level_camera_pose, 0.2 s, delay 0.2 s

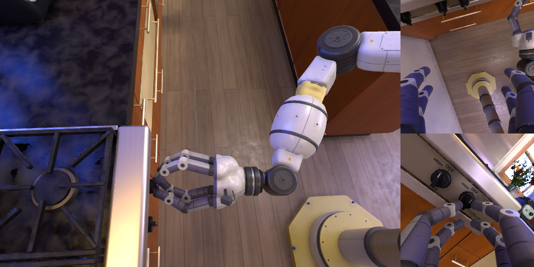R -95 683 163, -100 6 1, -3 -67 74, 21, tips 30 -24 235, 29 22 233, -29 21 234, -29 -21 234. L 171 469 -176, 0 100 0, 19 0 98, 202, tips 29 117 235, 29 -117 234, -29 -117 234, -29 117 234. Camera 1481, 2 91 42, 100 -2 0
R476671291400506501497433574021t500500500i500500500m500500500r500500500 L543617206500600500519500598202t500500500i500500500m500500500r500500500

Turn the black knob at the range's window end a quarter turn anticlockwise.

R475669292400506505498415553027t500497501i500504503m500502501r500498501
